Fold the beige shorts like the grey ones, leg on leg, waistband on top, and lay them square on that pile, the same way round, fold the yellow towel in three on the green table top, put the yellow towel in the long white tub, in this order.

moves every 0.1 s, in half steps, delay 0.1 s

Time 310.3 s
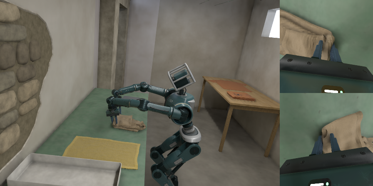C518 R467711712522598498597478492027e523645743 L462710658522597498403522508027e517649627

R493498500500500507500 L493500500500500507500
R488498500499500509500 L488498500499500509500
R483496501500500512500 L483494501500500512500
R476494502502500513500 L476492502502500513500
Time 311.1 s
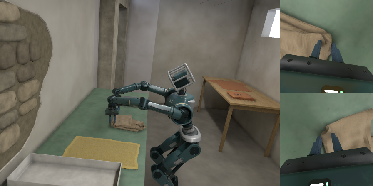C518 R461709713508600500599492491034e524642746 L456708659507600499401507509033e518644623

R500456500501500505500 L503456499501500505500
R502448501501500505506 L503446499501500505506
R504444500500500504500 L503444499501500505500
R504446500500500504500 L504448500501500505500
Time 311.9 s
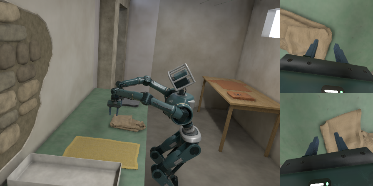C518 R463690713499600501600502491048e529629750 L458689659499600500400499509048e521631617

R552464503500500504500 L551464500501500505500
R560468505500500504500 L558468500
R560476505501500503500 L561476499501500503500
R558482504501500503500e538468534 L558482500501500503500
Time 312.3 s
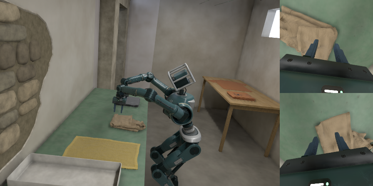C518 R473682713495600500599505491051e536621759 L468681659495600501401495509048e527620608

R555490505501500503500 L554490500501500503500
R551496505501500503500 L549496499501500503500
R546504504501500503500 L546502502501500503500
R546508502501500503500 L544508501
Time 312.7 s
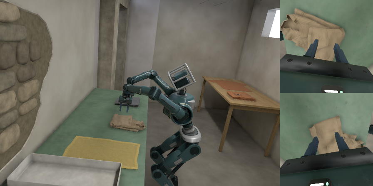C518 R485679714492600501599508491051e543616766 L480679658492600501401492509048e533613601

R544514501 L545514499499500502500
R543518502499500502500 L544518501
R543524502499500502500 L542522500501500503500
R540524503501500503500 L539526500
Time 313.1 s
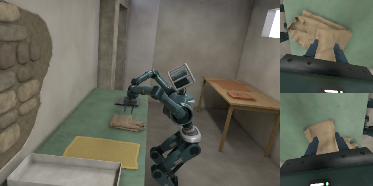C518 R495682714490599501599510491051e547615771 L490681658490600501401490509048e536610597

R523516500 L525518501
hold
R500502500
hold
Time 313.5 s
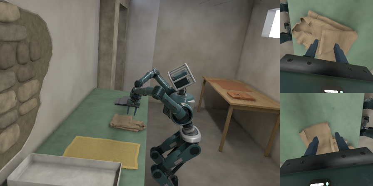C518 R500686714489599501599511491051e549615773 L495685658489599501401489508048e538610595

R500502500 L500502500
R497512501 L500510500
R495522501499500497500 L498520499500500500503
R492530502e488508493 L498528499499500497500
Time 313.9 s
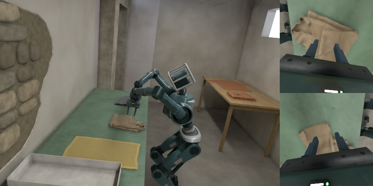C518 R500687715489599501599511491051e549615773 L495686658489599501401489508050e537610595

R490536501500500496500e486510492 L497532501
R490542501500500496500e483516494 L497536501
R490544501e481518496 L499540502499502497500
R492546502499500497500e483518494 L499540502
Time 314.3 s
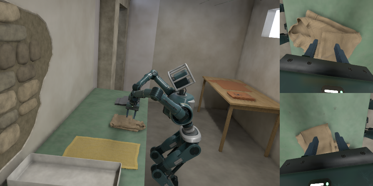C518 R498695715492600501599508491051e546618772 L495694658491600501401491509051e535613596

R495546501499500495500 L498542499499500497500
R497548501 L500542500
R498546499 L500540500e489510510
R500542500e486526503 L500536500
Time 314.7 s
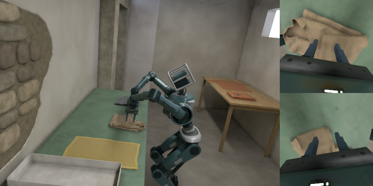C518 R497706715495600501599505491051e542622771 L495703659493600501401493509051e532616598

R500538500e486534508 L500534500
R500534500e489530507 L500530500
R500528500 L500524500
R500514500 L500512500
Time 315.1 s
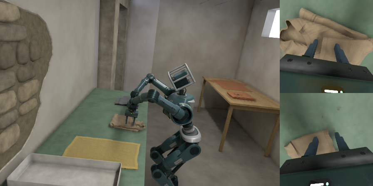C518 R497714715495600501599505491051e539628772 L495709659493600501401493509051e530619600

L500504500
R500500500
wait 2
R500502500 L500504500
R500506500 L500506500
R500508500498502499500 L500508500
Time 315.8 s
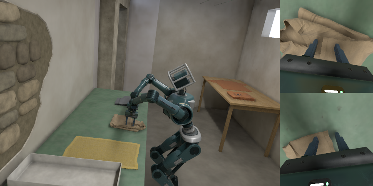C518 R497715715495600501599505491051e538629772 L495711659493600501401493509051e529619600

R499508502 L500506500501500498500
R499508502 L500508500
R500508500 L500506500
R500504500 L500504500
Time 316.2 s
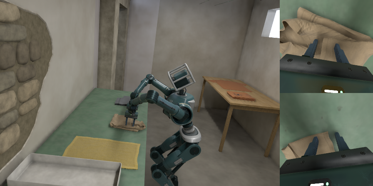C518 R497717715495600500599505490051e538630772 L495712659493600501401493509052e529620600

hold
hold
R497502501500500500494 L497502501500500500494
R495504501502500501489 L495502501499500502490
R492504502 L493502500
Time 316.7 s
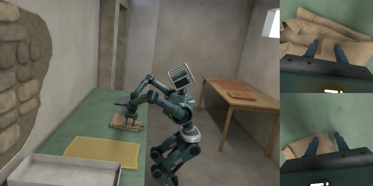C518 R497717715495600500599505490051e538631772 L495713659493600501401493509046e528621600

R490504501501500503492 L493502500501500503493
R490502501 L493502500501500503500
R491502499500500504494 L493502500501500503494
R491504499 L493500500500500504500
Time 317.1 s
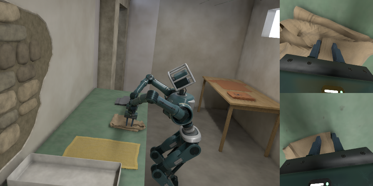C518 R495717716494600501599506490034e537631771 L493713659492600501401492509035e528621601

R493504500500500504494 L493500500500500504494
R490504501 L493502500500500504500
R490504501500500504493 L490502501500500504495
R490504501501500505500 L492500502
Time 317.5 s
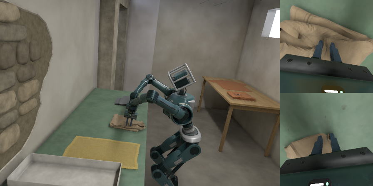C518 R494717716492600501599508490024e537631771 L492713659489599501401489509023e528620601

R490504501500500507494 L493500500501500503494
R488504500499500509500 L493500500
R493504500499500509497 L493500500500500500496
R490504501500500507500e500506504 L492500502500500500500
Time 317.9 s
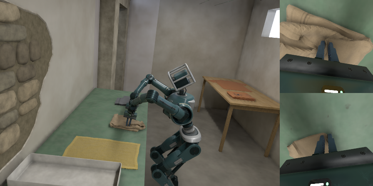C518 R493717716488599501599512490011e538630771 L490713659486599501401486509012e528620601

R490504501500500507495 L493502500500500500495
R490504501 L493502500
hold
hold
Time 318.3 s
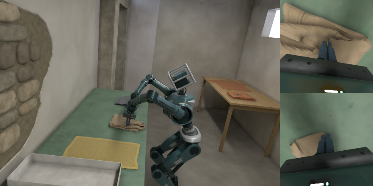C518 R491717716483599501598517491003e538631772 L489712659486599501401486509004e528620601

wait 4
R497490501 L498492499
R496478502501500498500 L497480498
R499466502 L497470498499500497500
R500460500500498496500 L497464498
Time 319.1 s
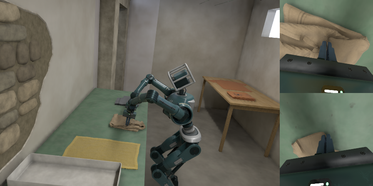C518 R491715716484599501598516491003e538630772 L489711659487599501401487509004e529620601

R499454502 L494458499499500497500
R496452502500500496500 L491456499
R496450502499500495500 L489456498500500496500
R495448501499500495500 L489454498500500496500
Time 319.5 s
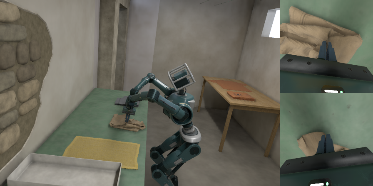C518 R490705716486599501599514491003e540627773 L487702659489599501401489509004e530618600

R493448503501500494500 L488456497500500496500
R491448504501500494500 L485456498500500496500
R489450503500500493500e503482490 L485458498500500496500
R487454502 L484458500498500496500
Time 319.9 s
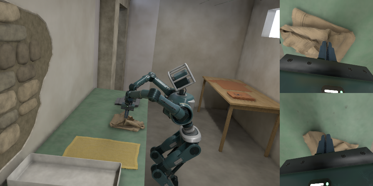C518 R489694717491600501599509491003e542624772 L485692658492600501401492509004e531616599

R487458502500500496500 L482460499498500496500
R486460503500500496500 L482466499
R487466502500500496500 L485472498499500497500
R490472501500500496500 L488476500
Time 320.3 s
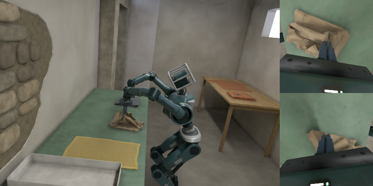C518 R486685717494600501599506491003e542621770 L481684658495600500401495509004e531615601

R495486501 L493486500501500498500
hold
R499500502
hold
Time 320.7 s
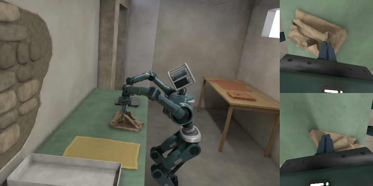C518 R484681718496600501600504491003e541621769 L479681658496600501401496509004e531615602

hold
R500500500
B501500500
B507500499
B520499497
B536498494
B549497492
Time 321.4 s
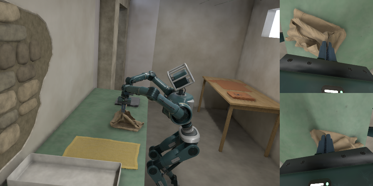C518 R482680718496600501599504491003e538621769 L476680659496600501401496510004e527615603

B555497491
B554497491
B547497492
B535498494
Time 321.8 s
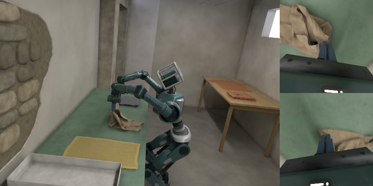C518 R460681724496600501599504488003e518621773 L453681664496600501401496512004e504615607

B519499496
hold
hold
hold
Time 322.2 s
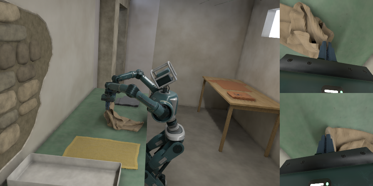C518 R451681727497600501599503487003e510621775 L443681668497600501401497514004e492615610

hold
hold
hold
hold
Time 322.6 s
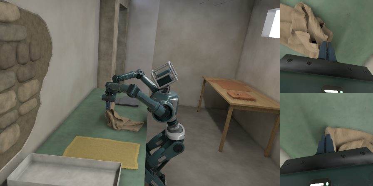C518 R451681727496600501599504487003e510621775 L444681667496600501401496513004e493615609

hold
R500500500
R497502501 L497502501
R491508499 L490506501
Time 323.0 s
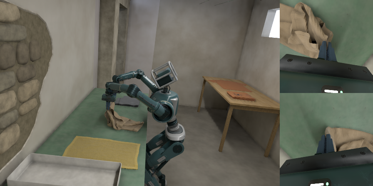C518 R451681727496600501599504487003e510621775 L444681667496600501401496513004e493615609

R486514501499498497500 L481512500500498500500
R480518502 L476516502
R476520502499498497500 L473518502499498497500
R474524501500498496500 L470520503
